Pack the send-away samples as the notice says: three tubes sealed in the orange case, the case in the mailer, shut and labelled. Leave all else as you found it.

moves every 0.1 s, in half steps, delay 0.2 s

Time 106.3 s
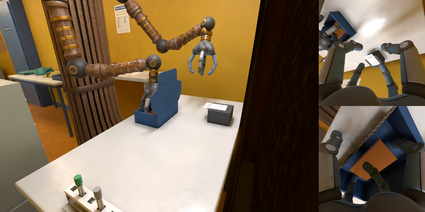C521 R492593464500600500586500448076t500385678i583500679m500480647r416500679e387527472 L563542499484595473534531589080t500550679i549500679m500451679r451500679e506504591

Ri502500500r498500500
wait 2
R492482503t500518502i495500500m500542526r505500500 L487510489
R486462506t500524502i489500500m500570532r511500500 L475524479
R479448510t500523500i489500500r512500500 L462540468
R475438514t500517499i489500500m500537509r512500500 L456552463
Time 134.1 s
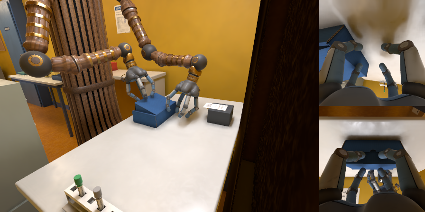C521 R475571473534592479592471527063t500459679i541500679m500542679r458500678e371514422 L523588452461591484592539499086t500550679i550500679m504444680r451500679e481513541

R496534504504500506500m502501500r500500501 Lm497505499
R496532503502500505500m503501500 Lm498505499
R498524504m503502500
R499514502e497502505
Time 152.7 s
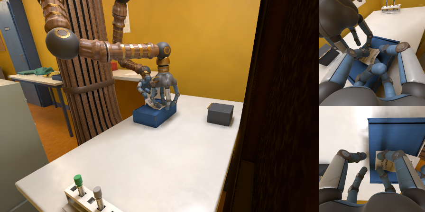C521 R505578456502600499477501597050t500464679i535499678m500535679r464500679e413497406 L486572473518539410416458465000t500542679i522499679m500526614r481499678e406516612

Li505500500r505500500
Ri506503503m503506503 Li505500500r506500499
Li505500500r507499498
Ri507503503 L498500499i505500500r505498498
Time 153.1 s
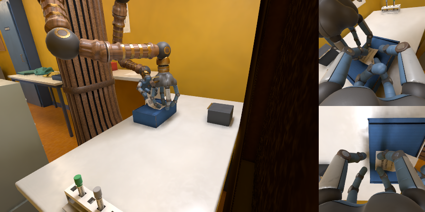C521 R505578455502600499478502597051t500464679i535500679m500535679r464500679e413496406 L486572473518539410416458465000t500542679i527499679m500526614r483500679e406516612

Rm503506502 Li505500500r502498498
Li505500499r495498500
Li505500500
Ri507503503m503506502 Li505500499r494501501
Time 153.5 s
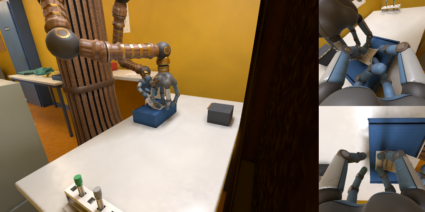C521 R505578455502600499477502597051t500464679i535500679m500535679r464500679e413496406 L486572473518539410416458465000t500542679i533499679m500526614r488498676e407516612

Ri508503503 Li505500499r494502502
Li505500499r495504502
Li505500500r498504502
Lr503503501
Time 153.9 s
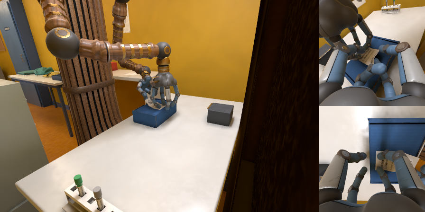C521 R505578455502600499478502597051t500464679i535500679m500535679r464500679e413496406 L486572473518539410416458465000t500542679i539499677m500526614r481499678e407516612

L494500504r505501500
Ri508503503m503506503 L487500509r507498499
L481500515r508495497
L478500518r507496496
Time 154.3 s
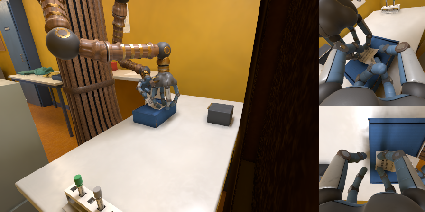C521 R505578455502600499477502597051t500464679i535500679m500536679r464500679e413496406 L485572474518539410416458465000t500542679i543499677m500526614r482501680e406516612

L475496519r502499498
Ri505498502m500504502 L473490523r496504500
Ri502497502m498503501 L473478527r495508501
Ri501496502m497502501 L474466534r495508501
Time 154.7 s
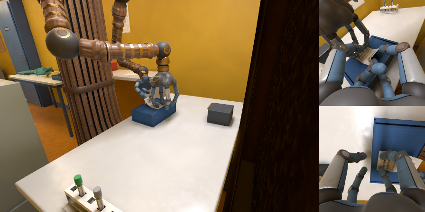C521 R504578456501600499477501597055t500464679i541507680m504539680r464500679e413496406 L481572476518539410416458465000t500542679i543499677m500526614r483493680e404514615

R498504499i500496502m497502501 L481456544r498508499
R500486500i500495501m497501501 L492448552502500501500i501501501r503502498
R490476506i500494500m498500500 L499446553501500503500r504499499
R469476518i497497499m499497499e481498488 L499448551i501501501r504497499
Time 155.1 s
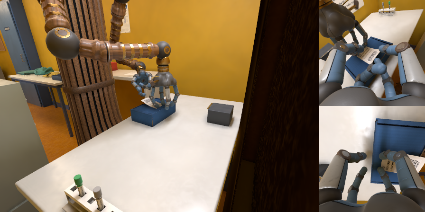C521 R505577456501600499477501597055t500464679i539503681m501539680r464500679e413496406 L476564485518540410416458465000t500542679i543499677m500526614r478503680e397509622

R452484530i497500498m500496498 L499456542r502498500
R445492535i497501499 L497468530
R445500535i498501499 L498480517500500500500
R451506532
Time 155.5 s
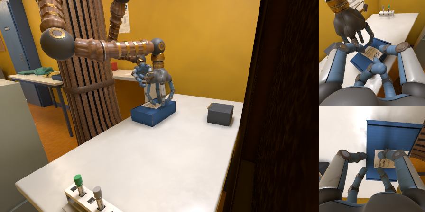C521 R498573460503600498477502597053t500464679i537499679m500537679r464500679e409497404 L477554495518540410417457464000t500542679i544500679m500526614r482500679e392502629

R463514524
R480522513 L500500500
R492524503
R497518501
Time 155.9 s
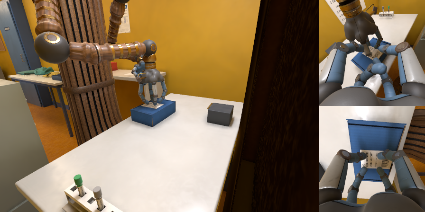C521 R488575466503600498477502597052t500464679i536500679m500536679r464500679e403500405 L476552496518540410417457464000t500542679i544500679m500526614r482500679e391501630

R499510502
hold
R500496500
R504478497
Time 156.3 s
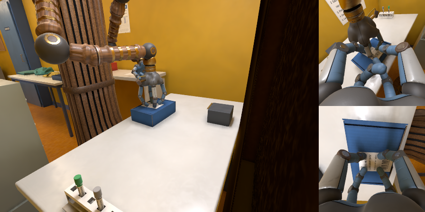C521 R488578466503600498478503597052t500464679i536500679m500536679r464500679e403500406 L476552496518540410417457464000t500542679i544500679m500526614r482500679e391501630

R507452495
R510430494
R511424492
R512428495
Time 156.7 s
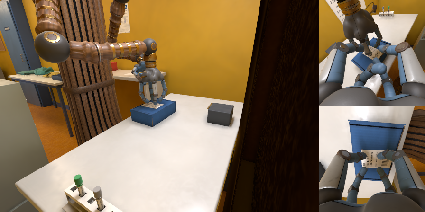C521 R489571465503600498477502597052t500464679i536500679m500536679r464500679e404499404 L477552496518540410417457464000t500542679i544500679m500526614r482500679e391501630

R509442495
R506460496
R504476497
hold
